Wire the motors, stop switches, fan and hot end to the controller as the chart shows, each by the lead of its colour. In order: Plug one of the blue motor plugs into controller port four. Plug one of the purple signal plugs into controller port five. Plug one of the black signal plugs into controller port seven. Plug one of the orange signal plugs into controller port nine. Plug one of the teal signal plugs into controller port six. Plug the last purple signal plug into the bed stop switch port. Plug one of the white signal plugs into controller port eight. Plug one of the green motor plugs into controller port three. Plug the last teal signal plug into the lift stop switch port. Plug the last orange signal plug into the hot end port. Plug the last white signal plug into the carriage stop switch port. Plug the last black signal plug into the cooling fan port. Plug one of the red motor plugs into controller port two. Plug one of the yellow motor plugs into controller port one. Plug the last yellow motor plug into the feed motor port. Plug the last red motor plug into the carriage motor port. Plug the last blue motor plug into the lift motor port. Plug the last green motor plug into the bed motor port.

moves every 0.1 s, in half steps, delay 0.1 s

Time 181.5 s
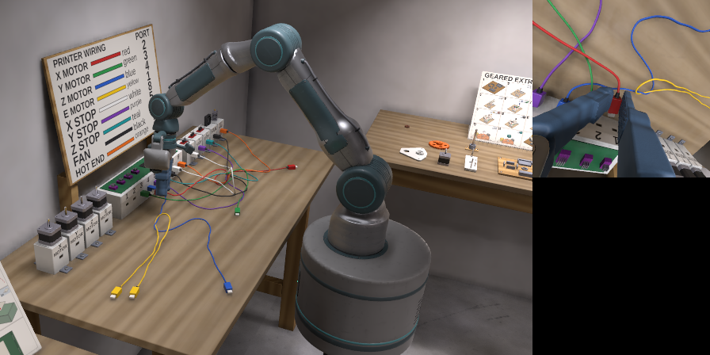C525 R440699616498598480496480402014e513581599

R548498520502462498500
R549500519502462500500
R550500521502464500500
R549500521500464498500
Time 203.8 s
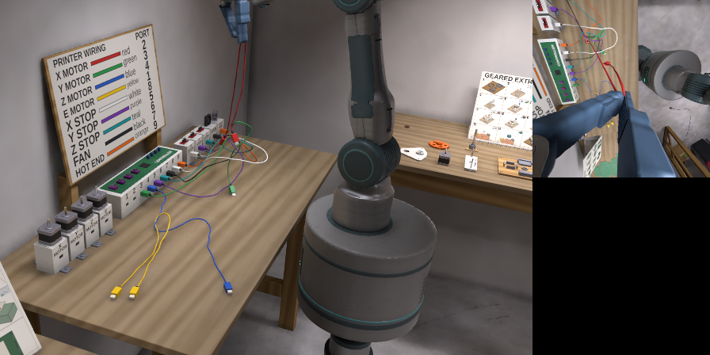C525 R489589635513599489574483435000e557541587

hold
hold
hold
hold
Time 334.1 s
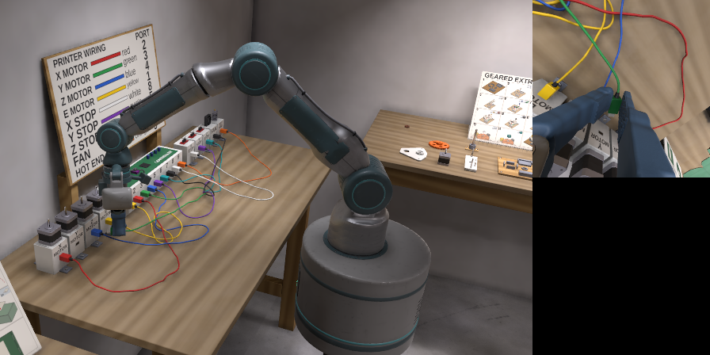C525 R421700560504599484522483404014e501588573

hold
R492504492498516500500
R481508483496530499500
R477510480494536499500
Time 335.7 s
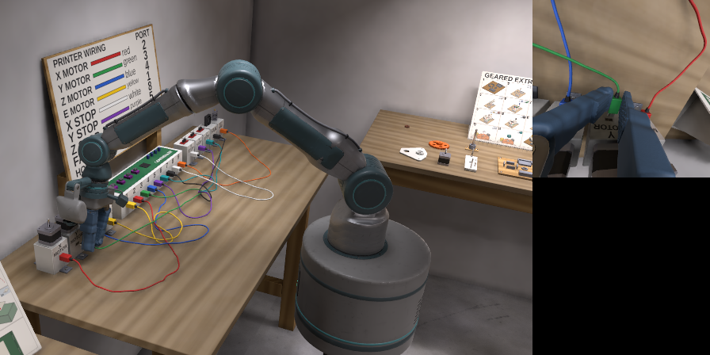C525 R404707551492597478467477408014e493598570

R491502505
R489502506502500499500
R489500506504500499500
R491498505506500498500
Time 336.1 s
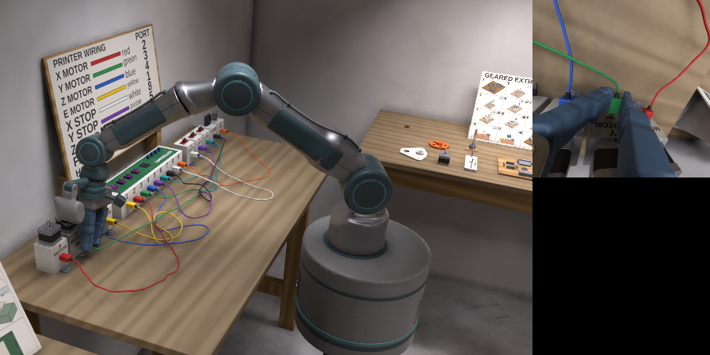C525 R402708552493597478467477408014e491600570

R495496504506500498500
R496496501495500504500
R494496502484500508500
R489496506489500506500
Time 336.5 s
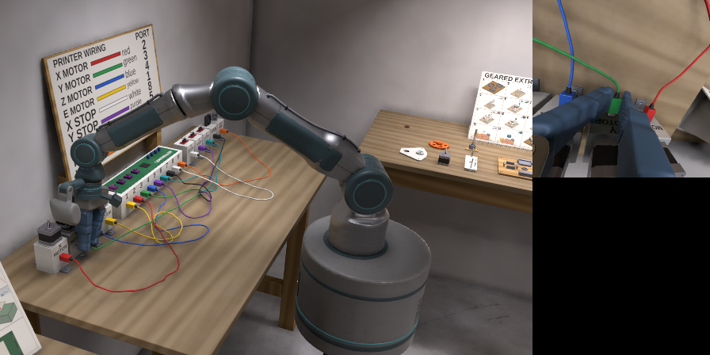C525 R401708552494598480467479408014e490602570

R484498508504500501500
R480498509
R475498509
hold
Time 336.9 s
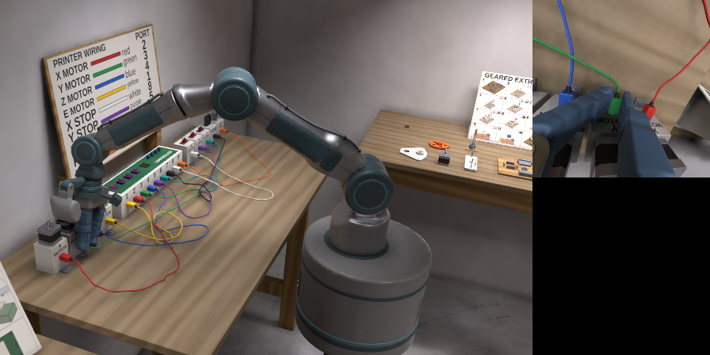C525 R400708553494597478467477408014e489604571

hold
R493498505
R500498500501500504510
R503496501501500502505
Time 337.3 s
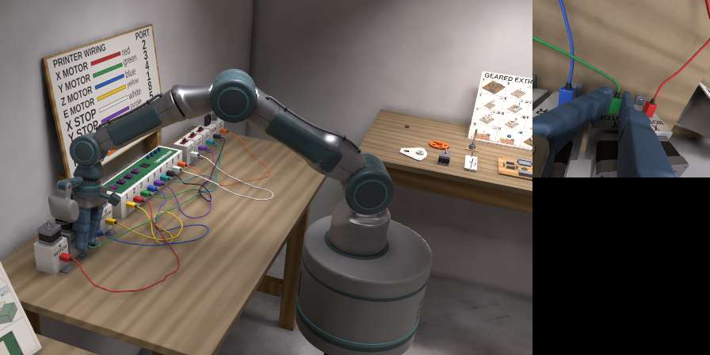C525 R399708553493597478467477408014e489604571

hold
hold
R505492502
R508480504
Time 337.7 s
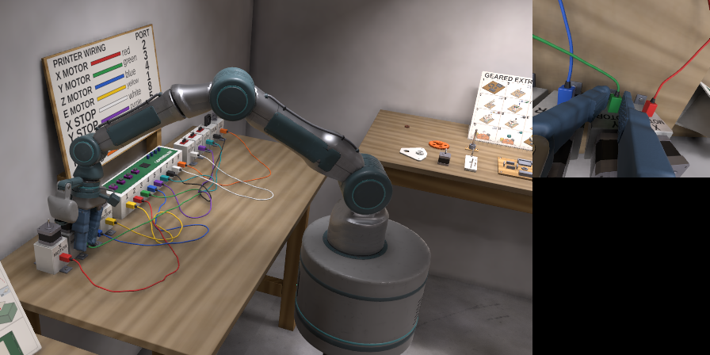C525 R398708553493597478467477408019e489603571

R512466504500498500503
R522454501
R534448501500496500507
R549442519502484499500
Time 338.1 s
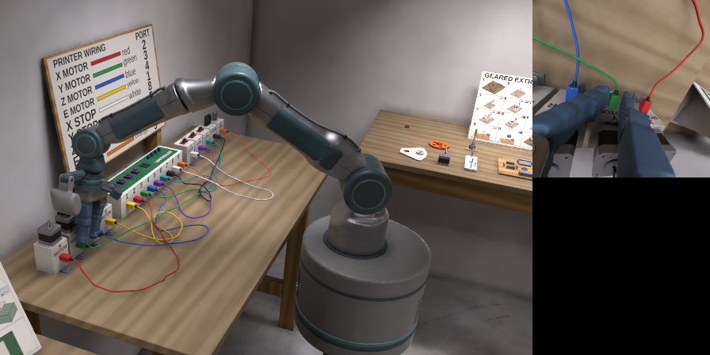C525 R401702553493597478468477408022e492599571

R558438542504472499503
R560436556506466498500
R563436560506462499504
R562436559508460499500
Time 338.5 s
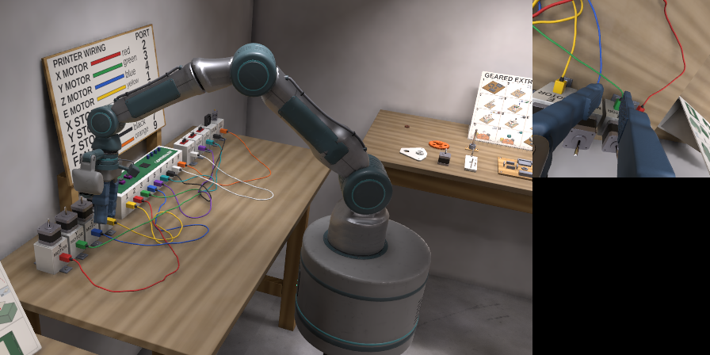C525 R412690560496598479485479403029e502588574

R561436561508462497503
R562438562506462498500
R562438562506462498504
R562436561506460499500
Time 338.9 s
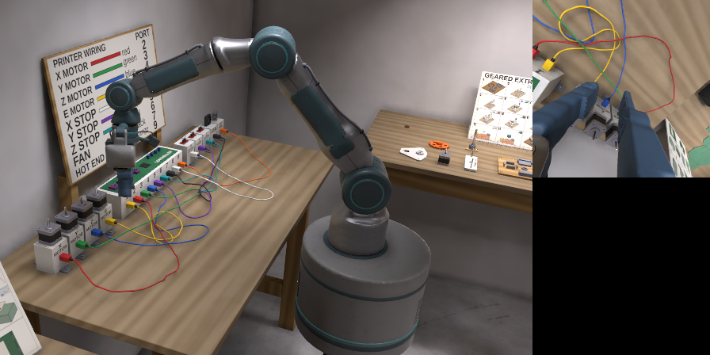C525 R424676573502599483513483402036e513578578

R563436560506460499503
R561436562508462502500
R560436561508462501503
R562436561506462501500
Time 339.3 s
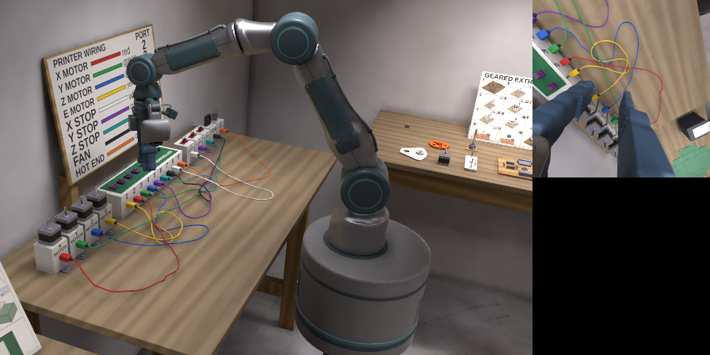C525 R437663586504599489541488410043e525570581

R560438560506462501504
R561436561506462502500
R560436560506462502503
R559438560506460502500
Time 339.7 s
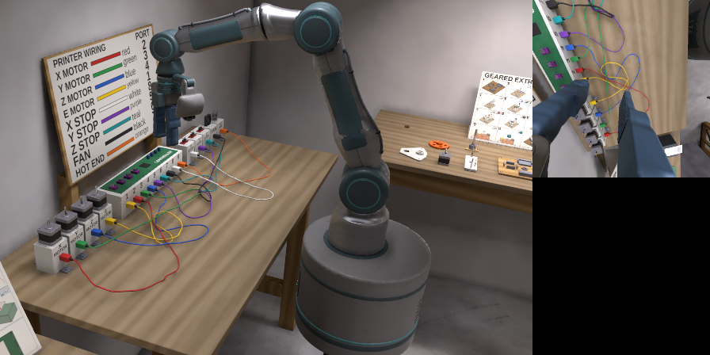C525 R450650599504600494566492425050e538564582

R559438560506460503504
R558438559505462503500
R558438557504464502503
R554442553504466502500
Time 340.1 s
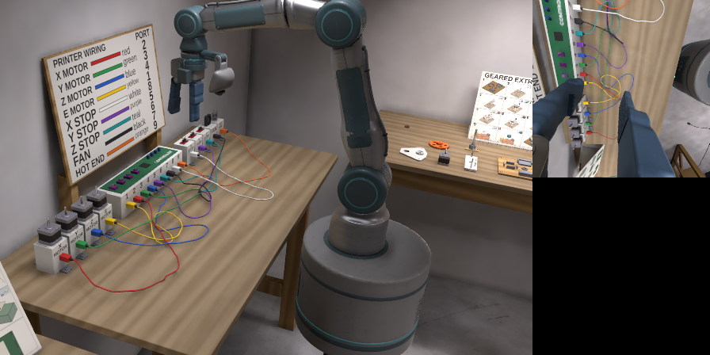C525 R462636612502600498585497447057e550560582

R547448545504470503500
R529468526503482501500
hold
hold
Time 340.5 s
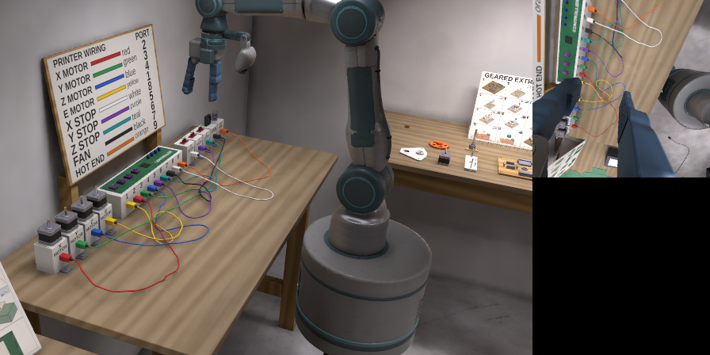C525 R472626622500600500594500466060e558558582

R501498497500500500500
hold
hold
hold
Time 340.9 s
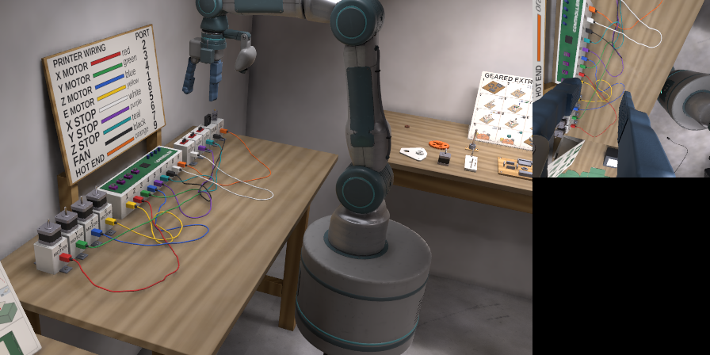C525 R471626622500600500594500467060e558558582

hold
hold
R501498497
hold
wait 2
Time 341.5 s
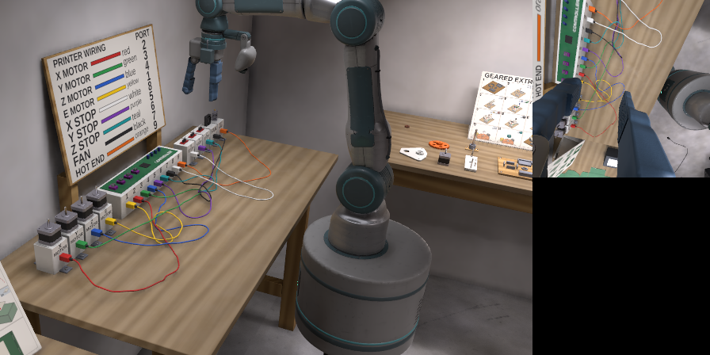C525 R471626622500600500594500467060e558558582

hold
hold
hold
hold
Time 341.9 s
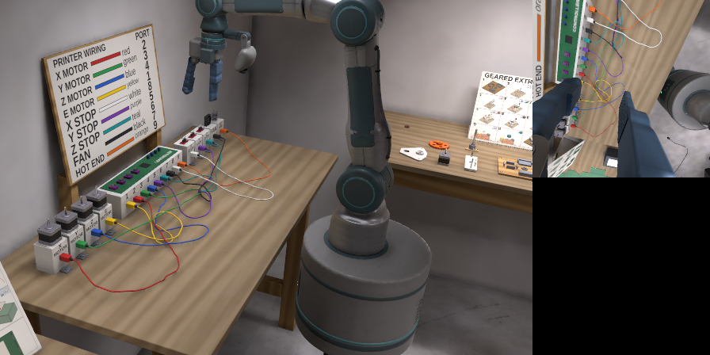C525 R471626622500600500594500467060e558558582

hold
hold
hold
hold
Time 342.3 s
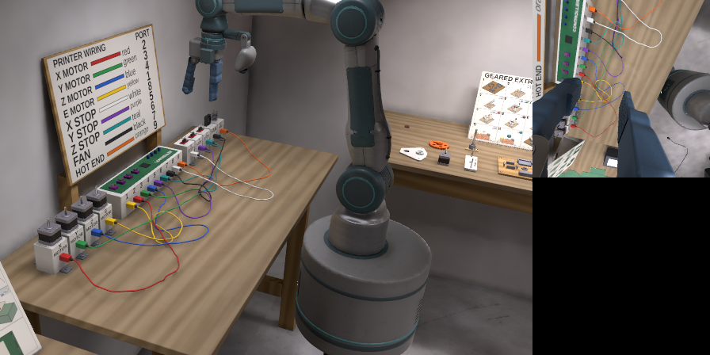C525 R471626622500600500594500467060e558558582

done
